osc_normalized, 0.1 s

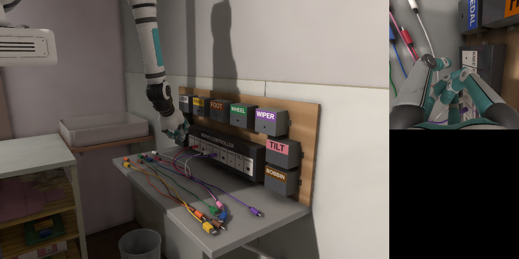R 612 144 114, 49 34 -80, 63 -78 5, 21, tips 0 -20 147, -20 6 99, 15 14 148, -9 11 147, 10 3 129. Base. Camera 85 -833 415, 51 83 -24, 85 -53 -2

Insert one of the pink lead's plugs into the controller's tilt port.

[-0.023, 0.032, 0.004, -0.009, -0.010, 0.113, 0.75, 0.000, 0.000, 0.000, 0.000, 0.000, 0.000, 0.000, 0.000, 0.000, 0.000, 0.000, 0.000, 0.000, 0.000, 0.000, 0.000, 0.000, 0.000]
